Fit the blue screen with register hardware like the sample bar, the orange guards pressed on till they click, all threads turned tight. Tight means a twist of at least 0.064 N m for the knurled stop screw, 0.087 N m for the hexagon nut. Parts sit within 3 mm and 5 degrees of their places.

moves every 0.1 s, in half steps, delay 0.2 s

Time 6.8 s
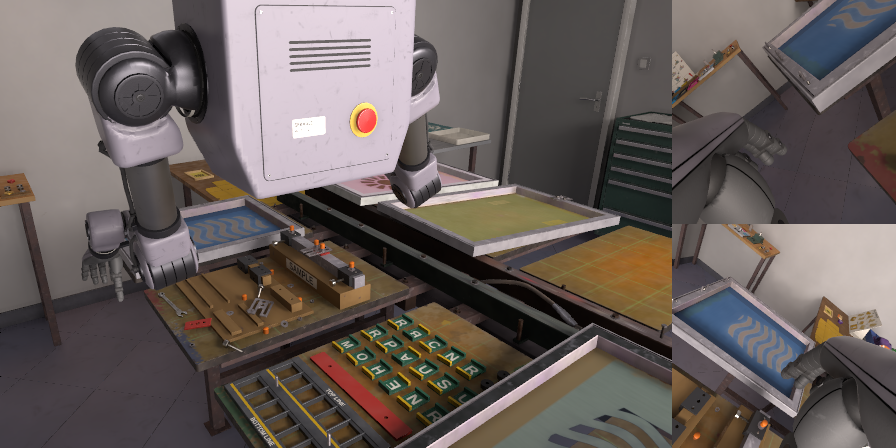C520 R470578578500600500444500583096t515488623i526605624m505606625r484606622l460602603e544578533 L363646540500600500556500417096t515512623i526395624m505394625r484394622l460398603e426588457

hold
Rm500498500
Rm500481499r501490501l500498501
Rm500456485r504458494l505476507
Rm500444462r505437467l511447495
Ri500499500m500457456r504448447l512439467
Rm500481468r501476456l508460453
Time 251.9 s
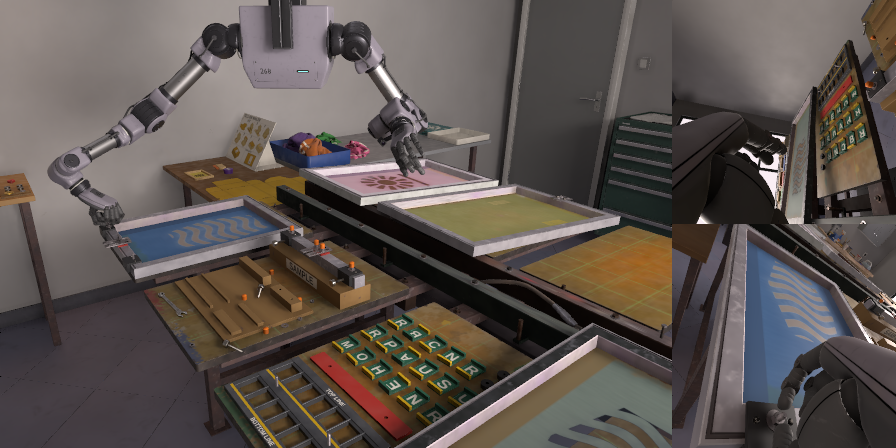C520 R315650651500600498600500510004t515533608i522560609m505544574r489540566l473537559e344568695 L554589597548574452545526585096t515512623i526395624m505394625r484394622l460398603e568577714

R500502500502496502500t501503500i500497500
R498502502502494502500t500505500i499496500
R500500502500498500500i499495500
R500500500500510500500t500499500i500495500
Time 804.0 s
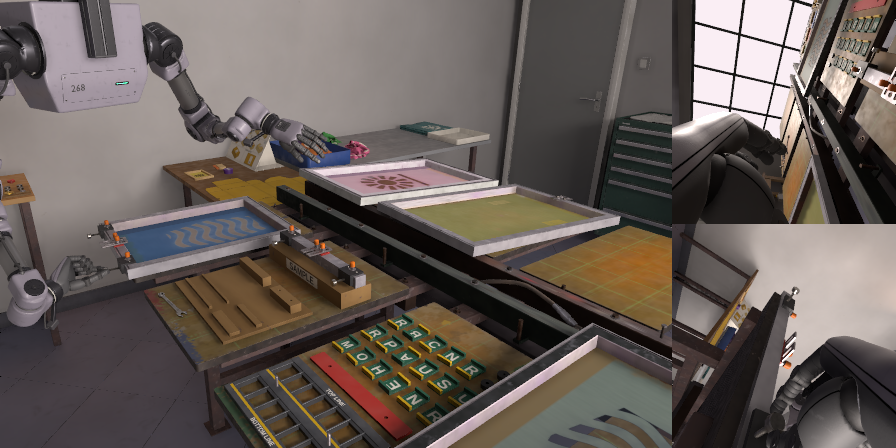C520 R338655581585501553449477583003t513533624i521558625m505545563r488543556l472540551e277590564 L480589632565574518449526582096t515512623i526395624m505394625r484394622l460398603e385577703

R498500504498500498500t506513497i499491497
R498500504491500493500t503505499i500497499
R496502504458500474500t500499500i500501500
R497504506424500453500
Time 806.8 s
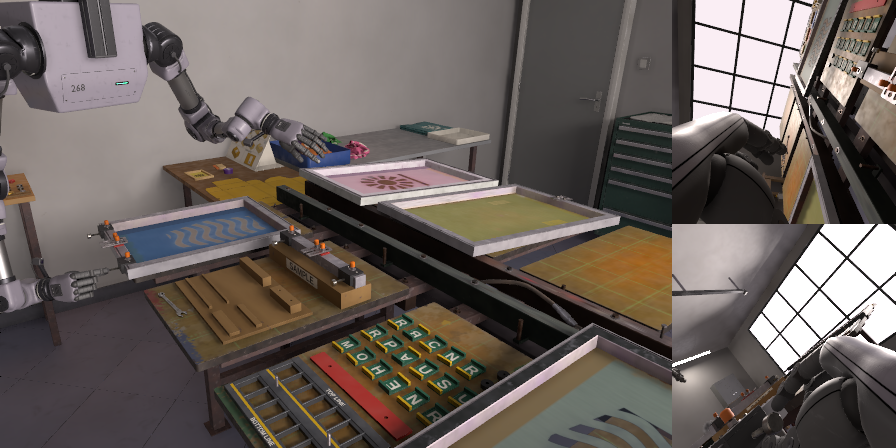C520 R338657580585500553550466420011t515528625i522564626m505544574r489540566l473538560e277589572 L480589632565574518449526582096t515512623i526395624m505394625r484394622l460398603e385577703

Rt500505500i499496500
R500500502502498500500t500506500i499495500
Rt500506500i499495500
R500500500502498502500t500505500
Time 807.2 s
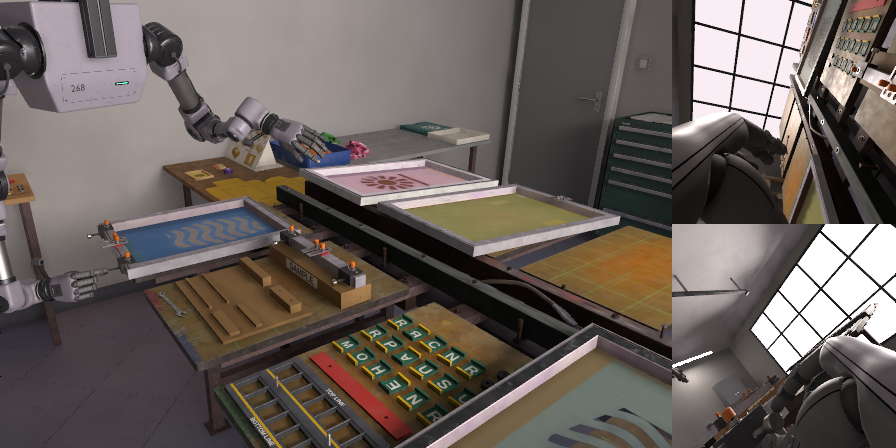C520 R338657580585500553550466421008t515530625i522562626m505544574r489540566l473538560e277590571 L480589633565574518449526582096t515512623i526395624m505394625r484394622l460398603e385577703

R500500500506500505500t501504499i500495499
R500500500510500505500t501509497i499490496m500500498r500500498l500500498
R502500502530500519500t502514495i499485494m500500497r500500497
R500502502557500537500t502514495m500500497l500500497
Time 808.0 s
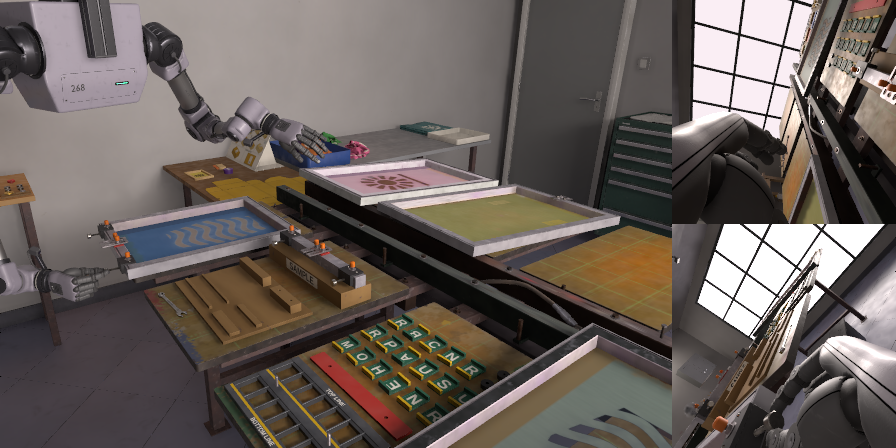C520 R338657581584499555554516417003t514534624i522559625m505544570r489540562l473538557e264581580 L480589633565574518449526582096t515512623i526395624m505394625r484394622l460398603e385577704

R500500504559500537500i499485494m500500497l500500498
R500500504553502535500m500500497r500501497l500501498
R498500504551502535500i499486495m500500497l500501498
R498500504555500535500l500501498
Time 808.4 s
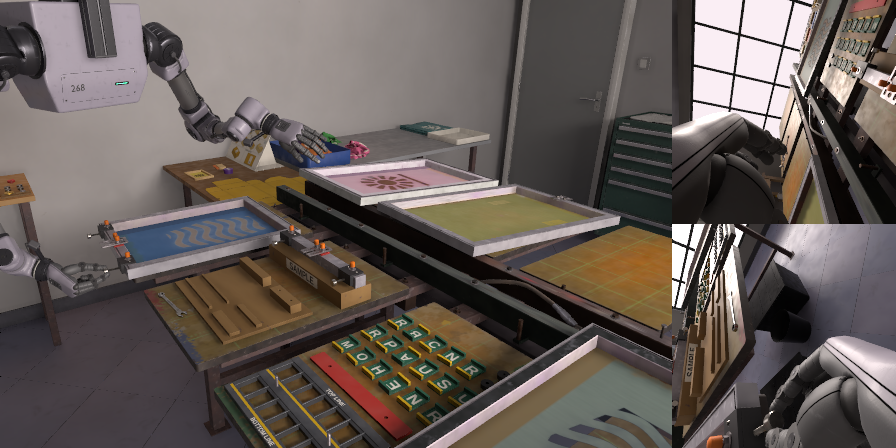C520 R337657581584499554542564436003t514534624i522559625m505544566r489540559l473538554e254571587 L480589632565574518449526582096t515512623i526395624m505394625r484394622l460398603e385577704

R500500502559500537500m500501498r500501499l500501498
R500500502564500542500
R500500502574500547500
R498500502583500554500
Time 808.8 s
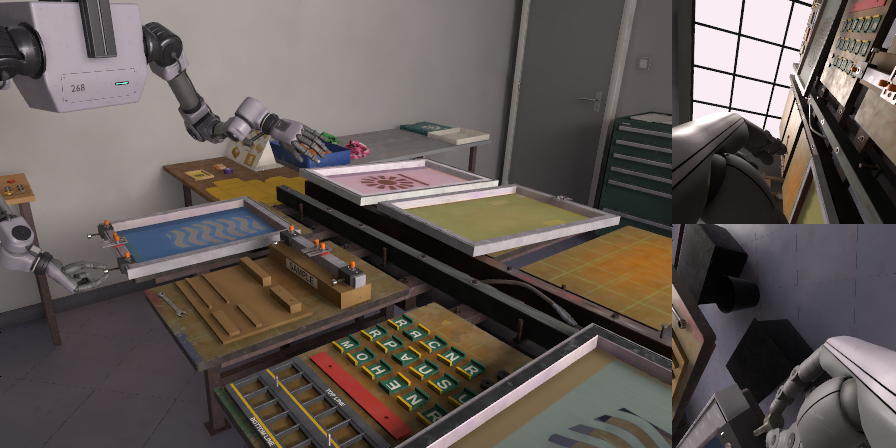C520 R337656581584499553522592467003t513534624i522559625m505545563r488542557l472539552e253567594 L480589633565574518449526582096t515512623i526395624m505394625r484394622l460398603e385577703

R498500502589498558500
R500498502595498561500
R500498502597500561500
R500498502597500561500t505514495i499488495r500501499l500501499
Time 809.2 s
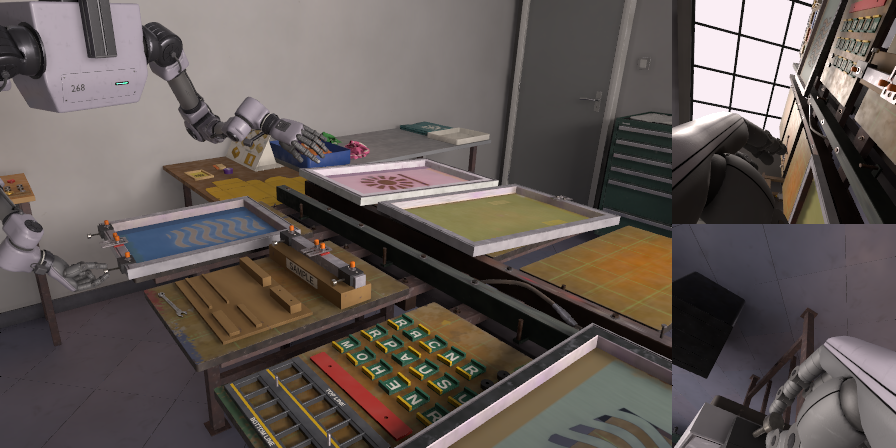C520 R337656582585500553485596525003t513533624i521558625m505545563r488542556l472539551e256571591 L480589633565574518449526582096t515512623i526395624m505394625r484394622l460398603e385577703

R500498502599498561500
R500498500597498559500
R500498498597498559500
R500500498597498561500
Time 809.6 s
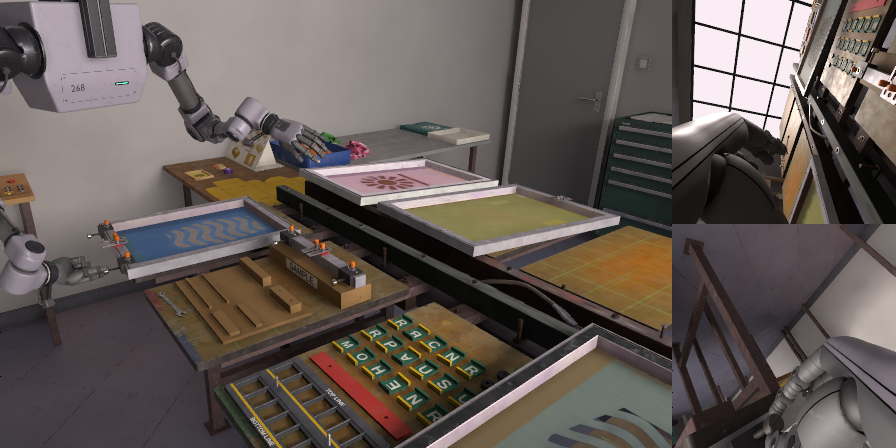C520 R337655582585501552453545576004t513532624i521557625m505545563r488543556l472540550e263581577 L480589632565574518449526582096t515512623i526395624m505394625r484394622l460398603e385577703

R500500498576498547500
R500500500542500524500
R498500502513500507500
hold
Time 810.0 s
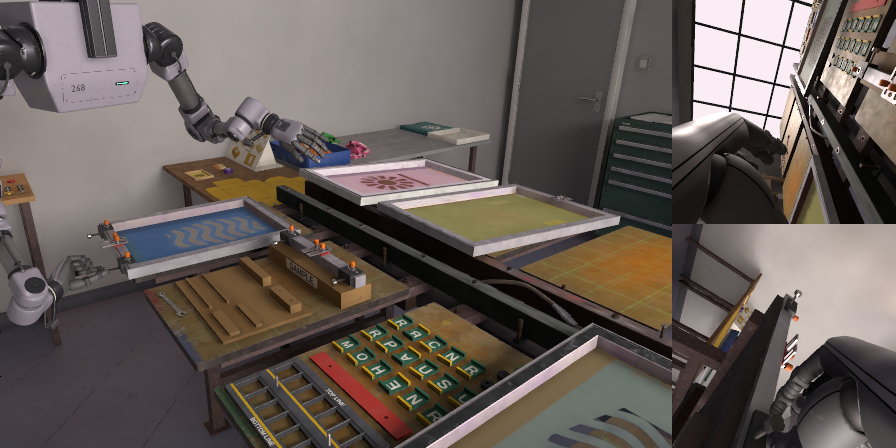C520 R338655581585501553448478583004t513532624i521557625m505545563r488543555l472540550e276590565 L480589632565574518449526582096t515512623i526395624m505394625r484394622l460398603e385577703

hold
R498500500498500498500t503508498i499495498
R498502500491500493500t500501500i500499500
R498502502458502472500t500499500i500501500
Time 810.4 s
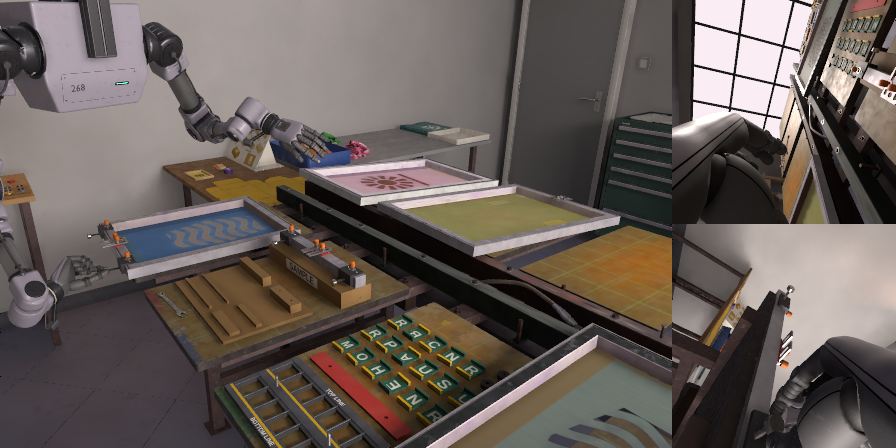C520 R338655581584501554448476582004t513532624i521557625m505545563r488543555l472540550e278590564 L480589632565574518449526582096t515512623i526395624m505394625r484394622l460398603e385577703

R498504504424502451500t500499500
R498502504407502439500t500499500i500501500
R500502504403500437500
R500502502401500439500t500498499i500503500
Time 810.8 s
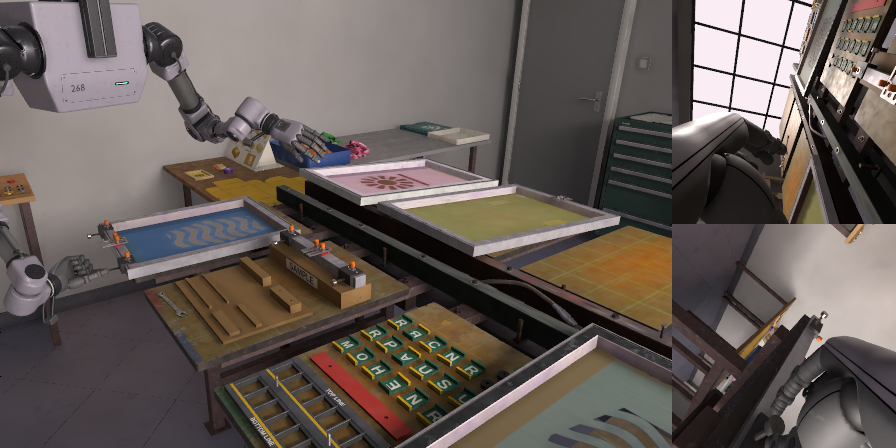C520 R337656581585500553448519583007t513529624i521559625m505545563r488543555l472540550e271587568 L480589632565574518449526582096t515512623i526395624m505394625r484394622l460398603e385577704

R500502502399502437500
R500502500403502437500
R500504500403502437500t501500500i500502500m500499504r500498504l500499503
R500504500405502439500t502500501i500502501m500500506r500497506l501497505
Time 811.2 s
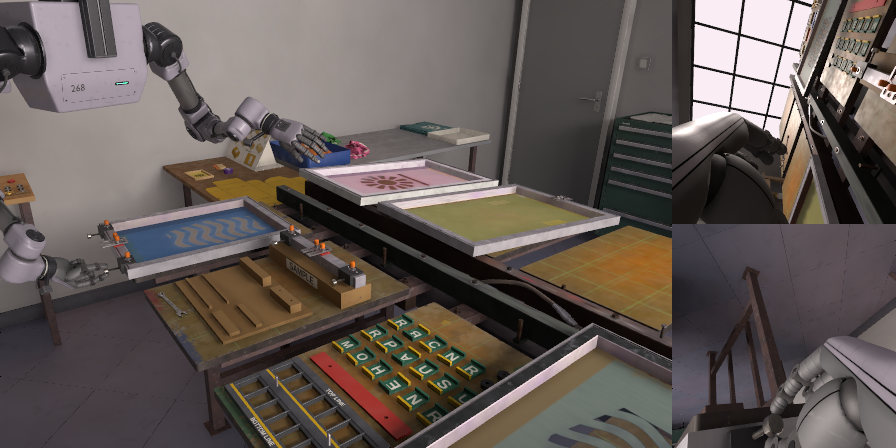C520 R337656582584499554472585545010t513528624i522561625m505545563r488543555l472540550e260577583 L480589633565574518449526582096t515512623i526395624m505394625r484394622l460398603e386577704

R500504500409504443500i500502501m500500506r500498508l501498506
R500504498418504448500i500502500m500500506l500498505
R500504498430504455500m500499505r500500504l500500504
R500504498437502460500m500499504r500500503l500500503
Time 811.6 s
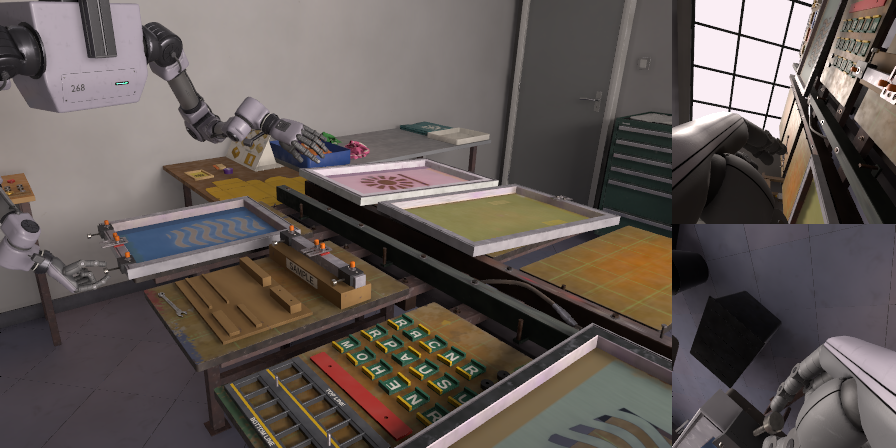C520 R337656581584499554512598483011t514528624i522564626m505545569r489540562l473538556e255569594 L480589633565574518449526582096t515512623i526395624m505394625r484394622l460398603e385577704

R500504500441502464500
R500502498441500463500m500500501
R500502496441500463500m500500501
R503500494435500460500
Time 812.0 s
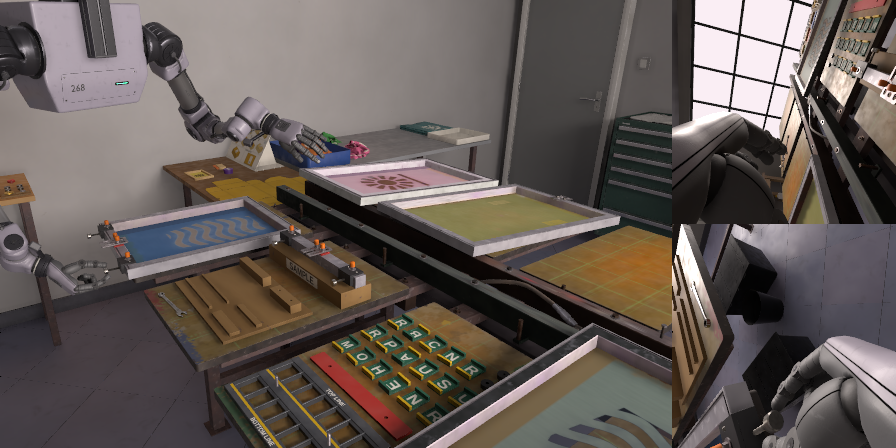C520 R337657582584499554537574444011t514528624i522565625m505543573r489540566l473538559e253569591 L480589633565574518449526582096t515512623i526395624m505394625r484394622l460398603e385577703

R502500496426502453500
R502498496419502446500
R503498494413500444500
R504498496413500446500
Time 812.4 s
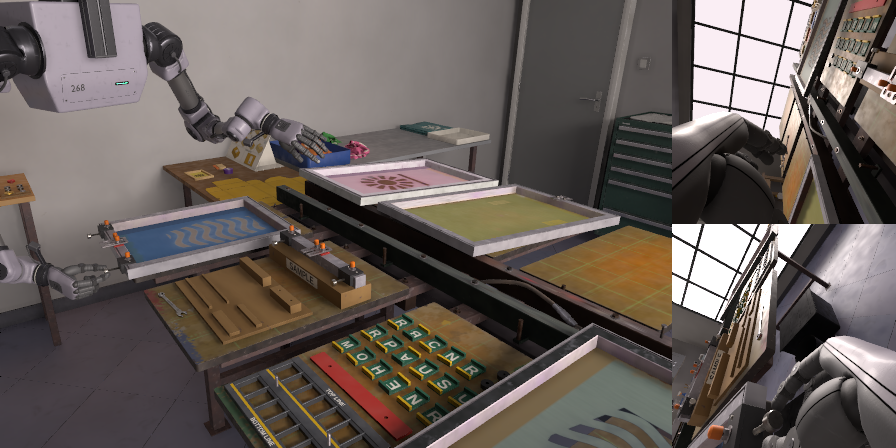C520 R337657581584500554552527419011t514528624i522565625m505543574r489540566l473538559e258576584 L480589633565574518449526582096t515512623i526395624m505394625r484394622l460398603e385577703

R502498498439500460500
R502498500470500479500
R500498502493498493500
hold
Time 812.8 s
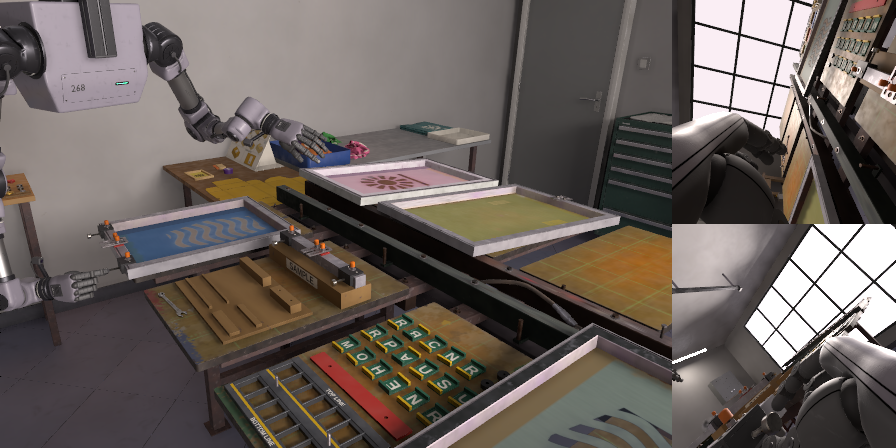C520 R338657580585500553550468420011t514528624i522565625m505543574r489540566l473538559e275589573 L480589632565574518449526582096t515512623i526395624m505394625r484394622l460398603e385577703

Rt501501500i500501500
Rt501504500i500497500
R500500502t501505500i500496500
Rt500505500
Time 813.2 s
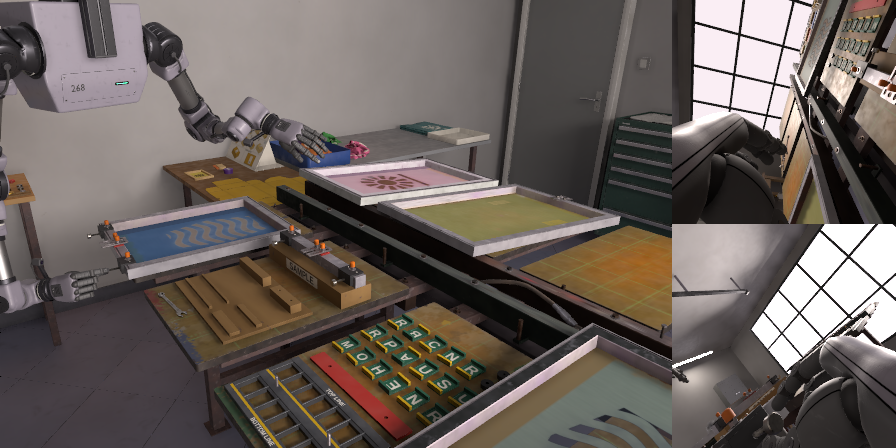C520 R338657580584500554550466421011t515528624i522565625m505543574r489540566l473538559e277590571 L480589633565574518449526582096t515512623i526395624m505394625r484394622l460398603e385577703

R500500502502500502500t500505500i500496500
R500500502506500505500t500499500i500496500
R500500502510500505500t500501499i500499500
R500500502530500519500t501507498i500495498m500500499r500500499l500500499
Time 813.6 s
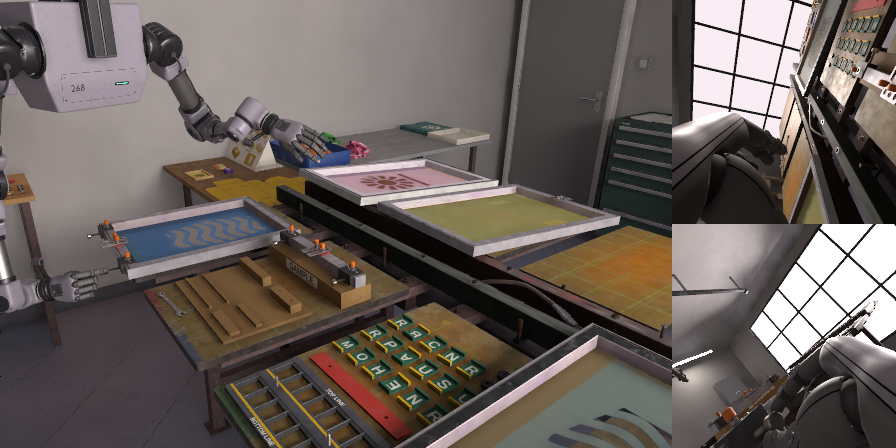C520 R338657580584500554551467420005t515532625i522561626m505543574r489540566l473538559e277589572 L480589633565574518449526582096t515512623i526395624m505394625r484394622l460398603e385577703

R500502502559498537500t501512496i499490496m500500497r500500497l500500497
R496500504574500547500t501509498i500494498
R498500502574502547500t502508498i499491497m500500497r500500497
R498500502570500547500t502509498i499490497m500500497r500500497l500500498
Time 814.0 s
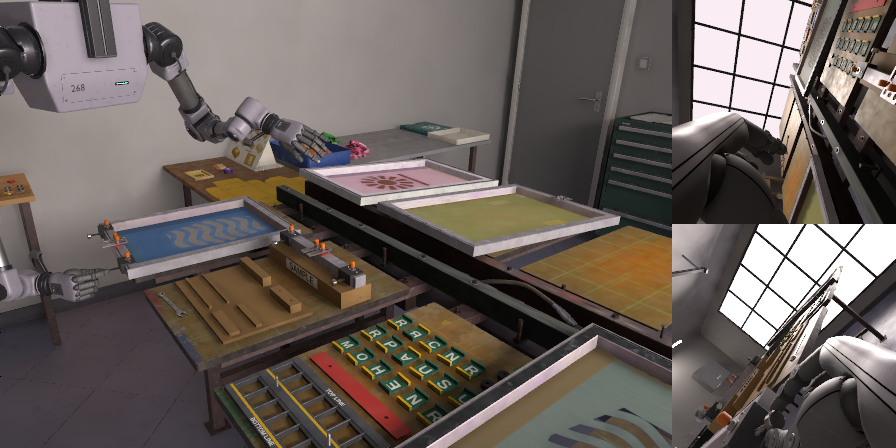C520 R338657581584499555555500416003t514534624i522561625m505544572r489540564l473538558e268584578 L480589633565574518449526582096t515512623i526395624m505394625r484394622l460398603e386577704

R498500502564500542500t503510497i499488496m500500497l500500498
R498500502559500539500t503512496i499487495m500500497r500500497l500500498
R500500504553502535500t503513496i499487495m500500497r500501497l500501498
R500500502551502533500m500500497l500501498
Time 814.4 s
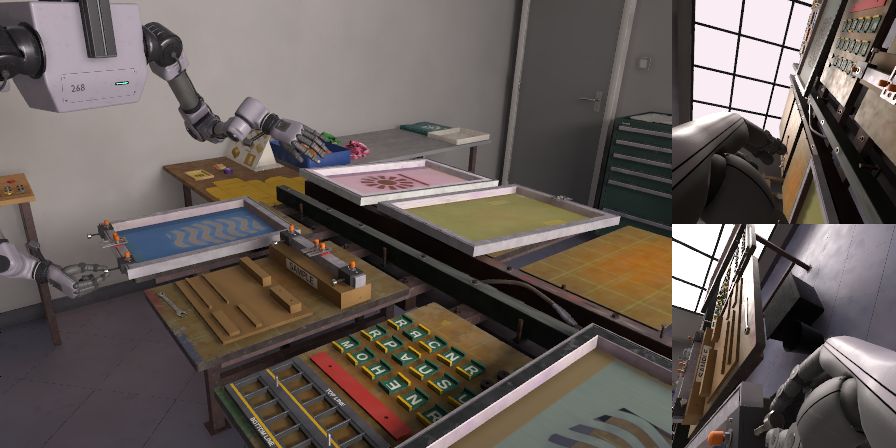C520 R338657581584499554546555430003t514534624i522560625m505544569r489540561l473538555e256573586 L480589632565574518449526582096t515512623i526395624m505394625r484394622l460398603e385577704

R500500502555500535500m500500497r500501497l500501498
R500500502561500540500m500500497l500501498
R498500502564500542500
R500500502572500547500m500501498r500501499
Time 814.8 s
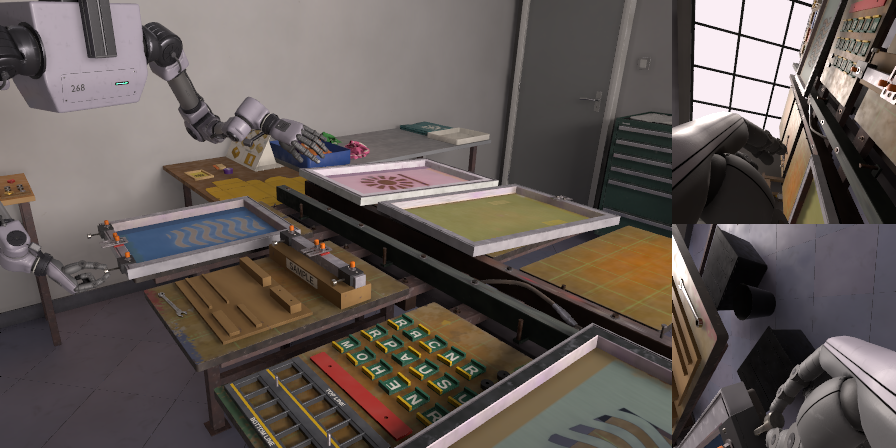C520 R337656581584499554529586457002t514534624i522560625m505544565r488542557l473539553e253568592 L480589633565574518449526582096t515512623i526395624m505394625r484394622l460398603e385577703

R500500502585500554500
R498500502591500559500
R498500502593498561500
R498498502597498563500
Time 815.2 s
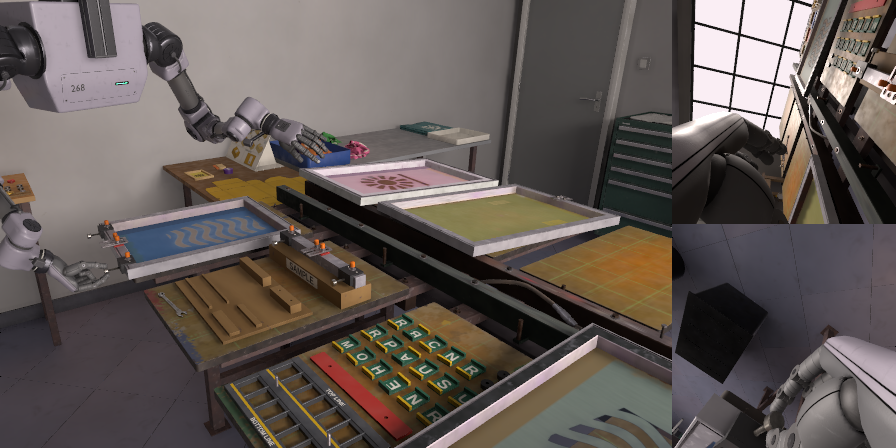C520 R337656582585499553496600509003t514534624i522559625m505545563r488542556l472539552e255569594 L480589633565574518449526582096t515512623i526395624m505394625r484394622l460398603e385577703

R500498502599498563500
R500498502597498561500
R500498500599498561500t505515495i499490496l500501499
R500500500597498559500
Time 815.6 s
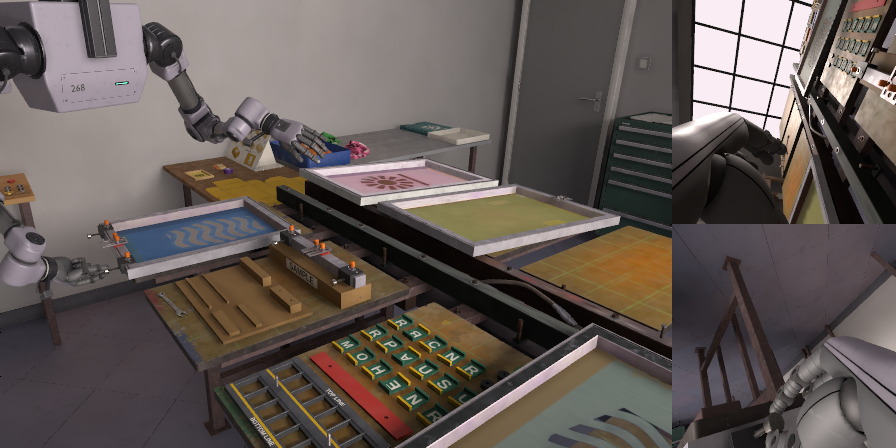C520 R337655582585501552459562567003t513533624i521558625m505545563r488543556l472539552e261579581 L480589632565574518449526582096t515512623i526395624m505394625r484394622l460398603e385577703

R500500500599498559500
R500498500578498547500
R500498500542500526500
R498500502
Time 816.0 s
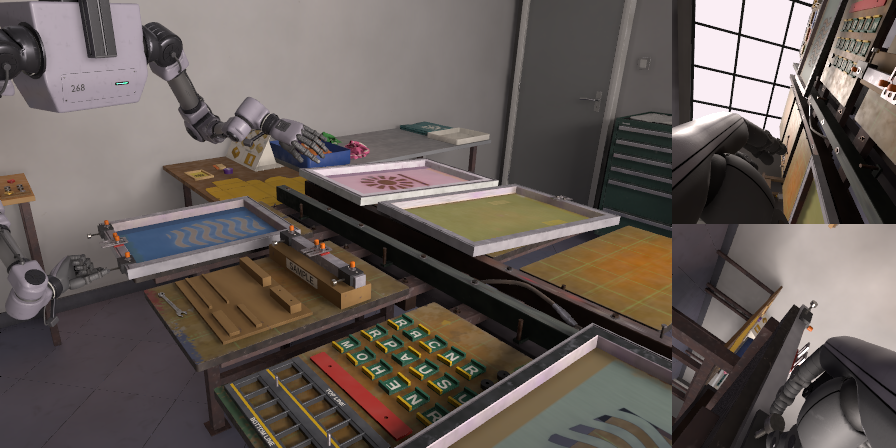C520 R338655581585501553447488584003t513533624i521558625m505545563r488543556l472540551e273588567 L480589632565574518449526582096t515512623i526395624m505394625r484394622l460398603e385577703

hold
hold
R498500502498500498500t503508498i499495498
R498502502491500493500t500499500i500499500
R498502504458500472500i500501500
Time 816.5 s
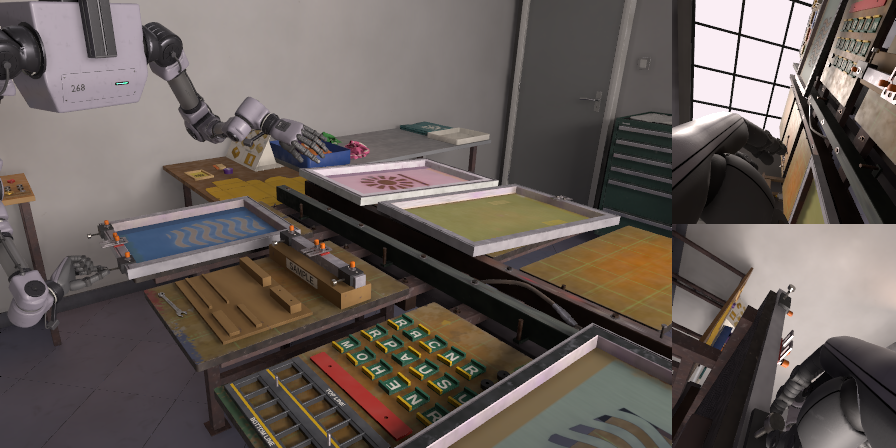C520 R338655581585501553449476582003t513533624i521558625m505545563r488543556l472540551e278590564 L480589632565574518449526582096t515512623i526395624m505394625r484394622l460398603e385577703

R498504504426500451500
R498502504407500439500t501500500i500501500
R500502504401502437500t500500499i500502500
R498502504400502435500t500499499i500502500
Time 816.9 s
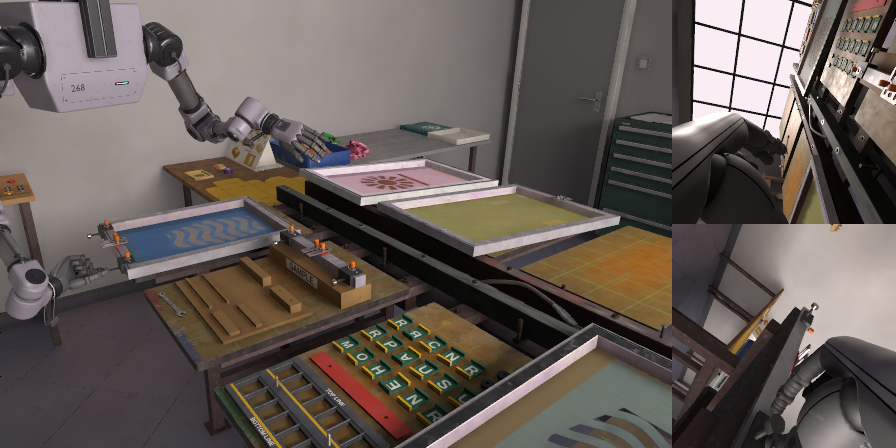C520 R337656581584501553447508584007t513530624i522559625m505545563r488543556l472540551e272588569 L480589632565574518449526582096t515512623i526395624m505394625r484394622l460398603e385577704

R498502502403502437500
R500504500401502437500
R502504500403502439500t500499500i500501500m500500502r500499502l500499501
R500504500407502441500t501499501i500502501m500499506r500499505l500499504
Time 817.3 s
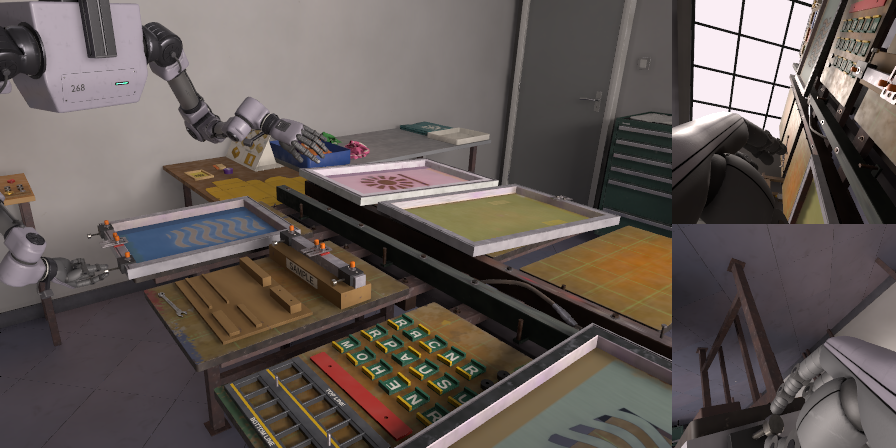C520 R337656582585499553468579552009t513529624i522561625m505545563r488543556l472540551e259577583 L480589633565574518449526582096t515512623i526395624m505394625r484394622l460398603e386577704

R500504500407502441500i500502501r500498506l500499505
R498504500418502448500i500502501m500500506r500498506l500499505
R500502500432502458500t501500500i500501500m500500506r500499505l500499504
R500502498437502460500l500499504
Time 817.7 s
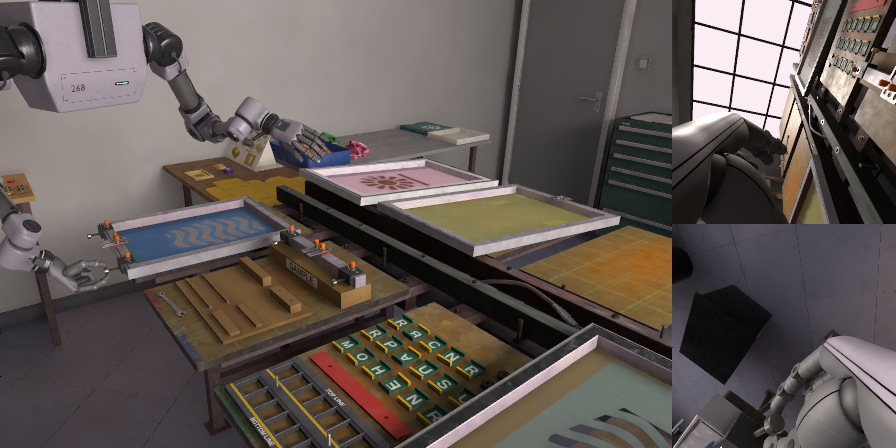C520 R338656582584499554508599490010t514528624i522563626m505544568r488541560l473539554e255569594 L480589633565574518449526582096t515512623i526395624m505394625r484394622l460398603e385577704

R500504498441502463500m500500503r500500502l500499503
R500504496441502463500
R500502496441500463500m500500501r500500501
R500500496437500460500
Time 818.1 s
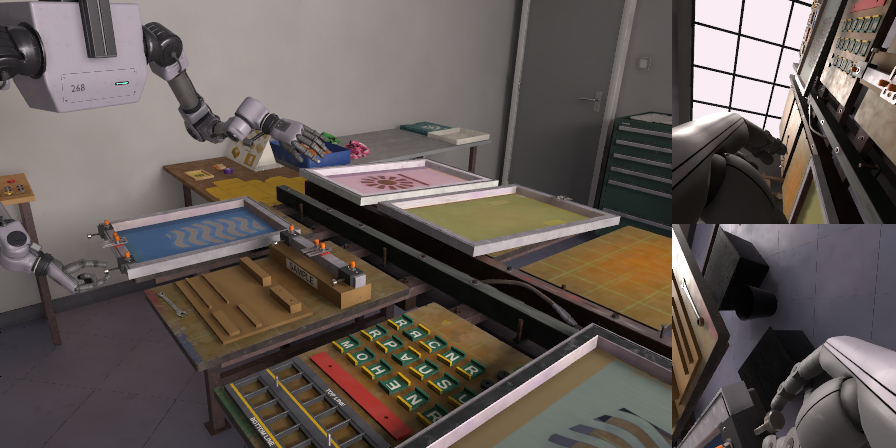C520 R338657582584499554535578448011t515528624i522564626m505544573r489540565l473538559e253569591 L480589633565574518449526582096t515512623i526395624m505394625r484394622l460398603e385577703

R500500496426500453500
R503498494417502446500
R505498494413502444500
R504498496417500446500
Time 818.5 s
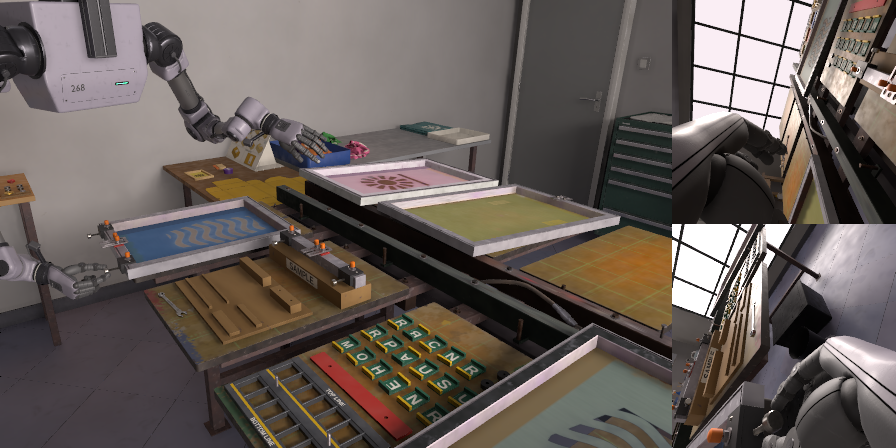C520 R338657581584499555551535422011t515528624i522564626m505544574r489540566l473538560e258576584 L480589633565574518449526582096t515512623i526395624m505394625r484394622l460398603e385577703

R502498498437500460500
R502496500470500479500
R500498504493498493500
hold
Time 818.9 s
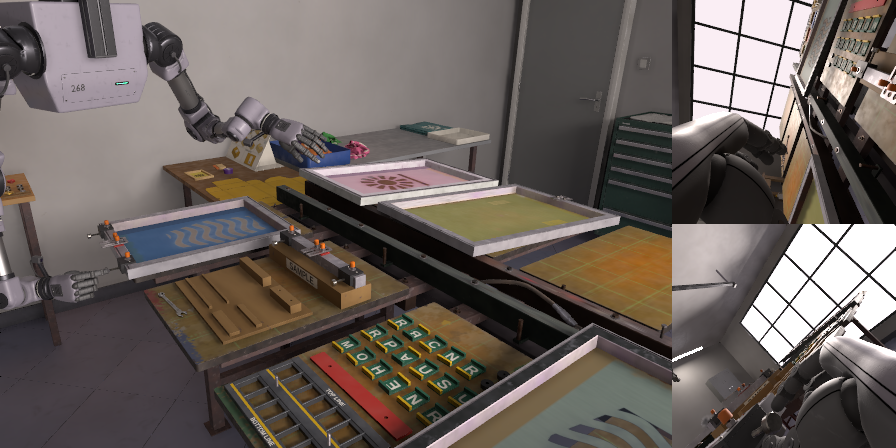C520 R338657580585500553551470419011t515528624i522564626m505544574r489540566l473538560e276589573 L480589632565574518449526582096t515512623i526395624m505394625r484394622l460398603e385577703

hold
Rt500504500i499496500
R500500502t500505500i499495500
R500500502502500502500i499495500
